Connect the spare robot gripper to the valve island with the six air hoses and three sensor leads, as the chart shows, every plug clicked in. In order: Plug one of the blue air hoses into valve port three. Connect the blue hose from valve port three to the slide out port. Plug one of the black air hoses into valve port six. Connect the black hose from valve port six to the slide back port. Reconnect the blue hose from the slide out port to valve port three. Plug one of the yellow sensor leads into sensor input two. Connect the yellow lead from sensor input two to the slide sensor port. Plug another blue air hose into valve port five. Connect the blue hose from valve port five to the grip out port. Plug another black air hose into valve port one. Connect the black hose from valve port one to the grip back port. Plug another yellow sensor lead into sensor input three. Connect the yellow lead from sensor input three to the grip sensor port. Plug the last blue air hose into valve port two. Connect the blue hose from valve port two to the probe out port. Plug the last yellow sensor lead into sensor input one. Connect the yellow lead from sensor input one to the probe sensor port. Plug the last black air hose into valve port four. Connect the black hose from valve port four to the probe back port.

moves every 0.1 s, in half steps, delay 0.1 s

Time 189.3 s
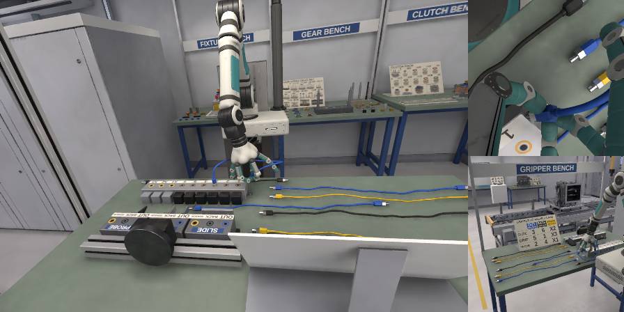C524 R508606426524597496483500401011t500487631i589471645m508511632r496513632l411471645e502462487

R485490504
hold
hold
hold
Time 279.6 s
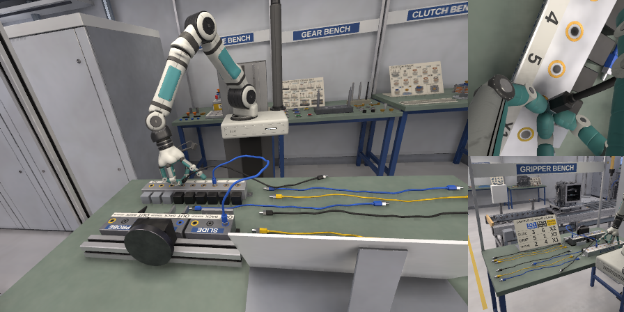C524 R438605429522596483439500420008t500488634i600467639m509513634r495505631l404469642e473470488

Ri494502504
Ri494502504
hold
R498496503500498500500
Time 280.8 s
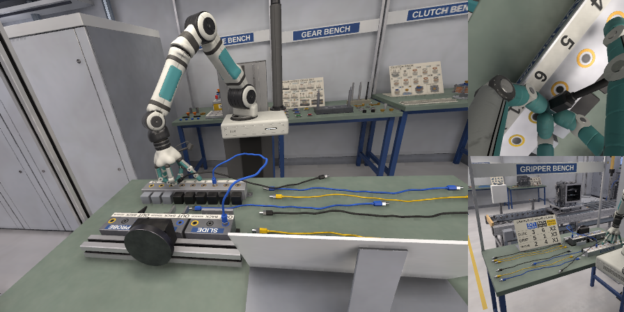C524 R432606432511599495459500409007t500489634i593469644m509513635r495505631l405469643e474470487

R499498504t500498496i511497493m500499496r497506500l491497493
Rt500491499i513496491m503503498r493512502l486495489
Rt500490500i512496491m504504499r492513504l486495489
Ri510497492m504505500r493510503
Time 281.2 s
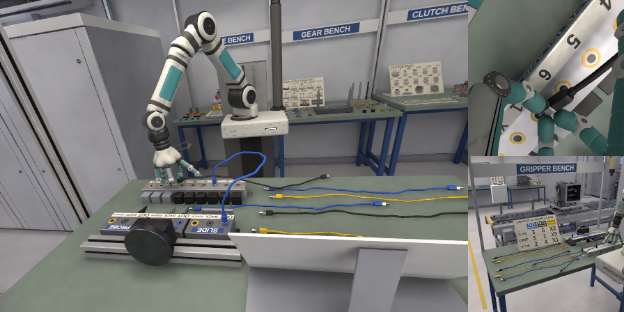C524 R432606433511599495460500408021t500481632i606466635m511515632r490514631l397466638e474470487

Ri507498494m502502500r497503501l493498494
Rl495499496
Rt500498500m501502501r499501500
Rt500497500r499502500
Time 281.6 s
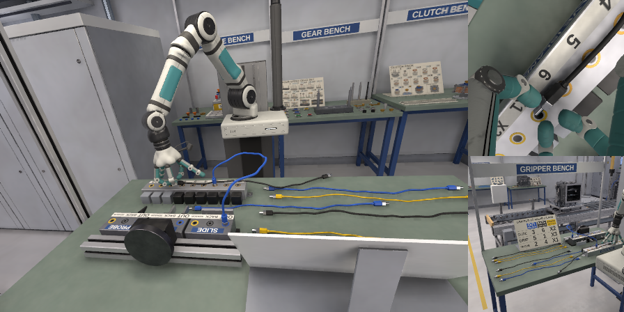C524 R432606433511599495460500409028t500478632i612464630m513518632r487518633l392465633e474470487

Rm501502500l496499496
Rm501501500
Rl497499497
R502492501
R502484501500498500500
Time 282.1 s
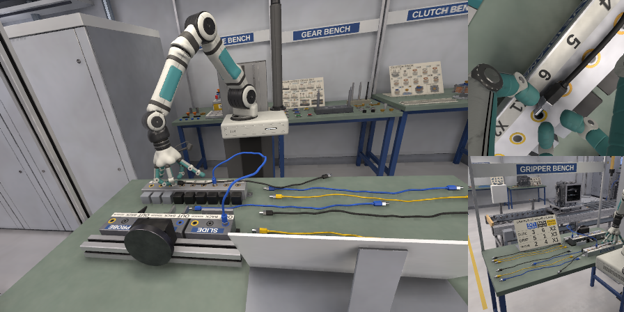C524 R432606433511599495460500409033t500475632i612464630m514519633r486520633l390464632e474470487

R499472502500494503500l496499496
R497462500501486508500
R496458499503478512500l497499497
R496460499505472514500
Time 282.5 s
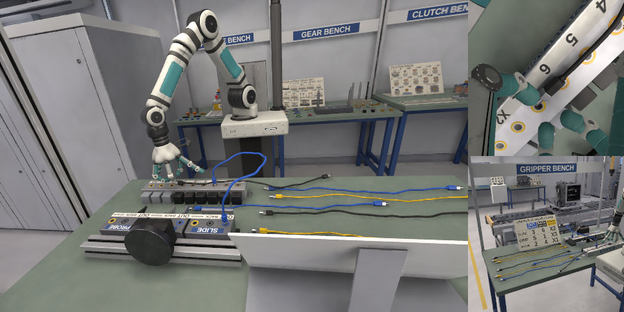C524 R431598432507600497469499405033t500475632i612464630m514519633r486520633l389464631e478467490

R494470498504474511500
R496480499503482510500
R497490500501490506500
hold
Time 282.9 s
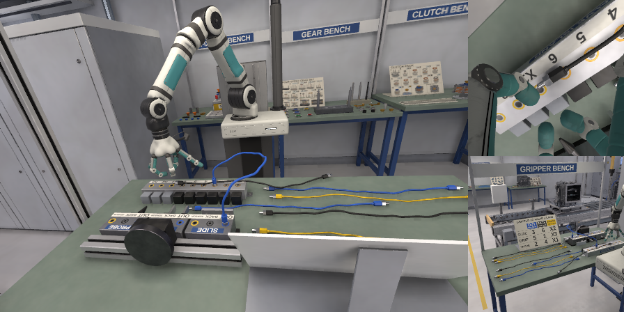C524 R430594432500600500482500402033t500475632i612464630m514519633r486520633l389464631e481465491

hold
R515516504500502500500
R528536503500504500500
R533550503500506500500
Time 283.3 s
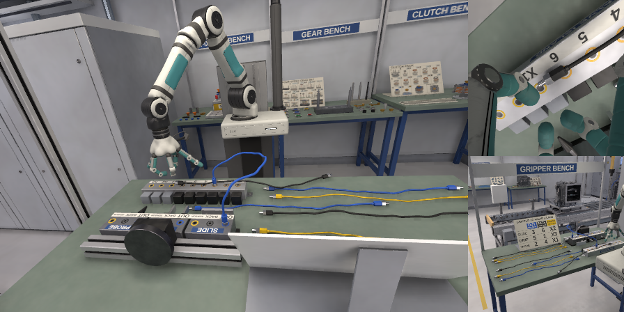C524 R432597432500600500482500402033t500475632i612464630m514519633r486520633l389464631e481466490

R530552503500506500500
R518544503
R506532502
R500520503
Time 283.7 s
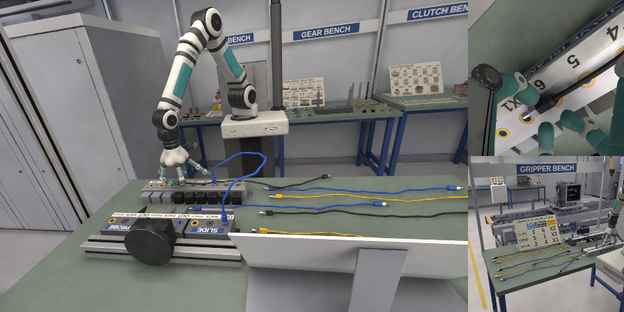C524 R437607432500600500479500402033t500475632i612464630m514519633r486520633l389464631e479469485

R500512503
R500506503
hold
Rt500501500m499499500r501499500l499499498
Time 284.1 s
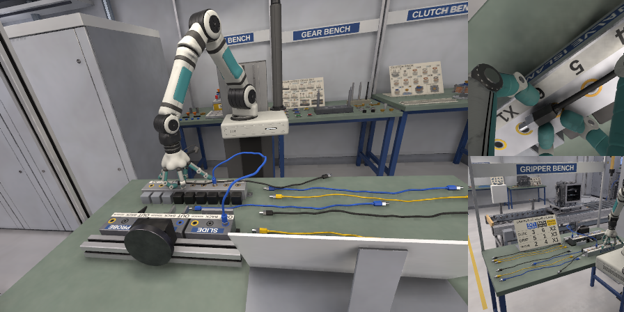C524 R437609432500600500479500402032t500475632i612464630m514519632r486519632l389464631e478469484

Rt500504501m497497501r503496501
hold
Rt500504501m497497501r503496501
Rt500504500m497496500r503496500
Rt500504500m497496500r503496500
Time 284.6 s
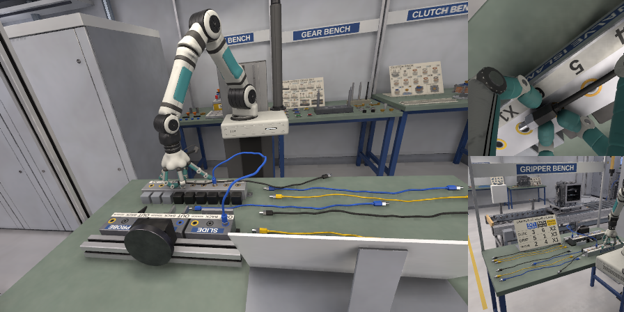C524 R437609432500600500479500402022t500480632i612464630m511516632r489515633l391464633e478469485

Rt500504500m498496500r503496500
Rt500499500m501500500r500500501
Rt500502498i500500499m499498498r501498498l497499497
Rt500505496i497501502m497496496r503496496l499500500
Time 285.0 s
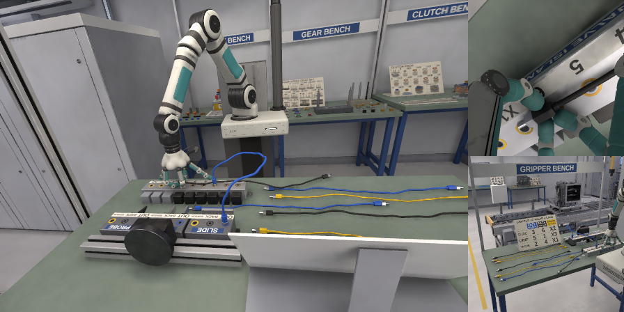C524 R437609432500600500479500402017t500482632i611464631m509513632r491512632l392464633e478469485

Rt500508495i495502505m496494496r504495496l503501502
Rt500507496i494502505m497495497l505502504
Ri493502506m497495497r503495497l506502505
Rl506502504
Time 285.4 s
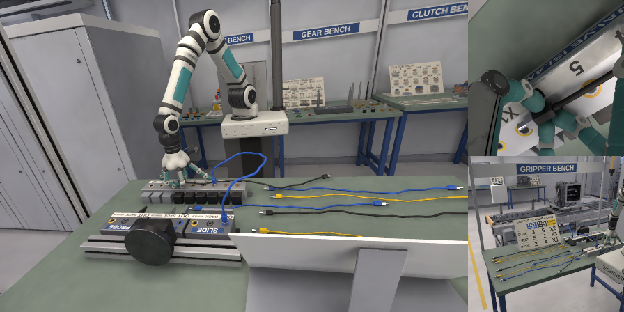C524 R437609432500600500479500402014t500484631i608465633m508512631r492512631l395466636e478470484

Ri492502506l506502504
R499500502t500508495m496494496r503493496l505502503
R499494502t500509493m496493494r504492494l506503504
R497488500i494502505l506503504
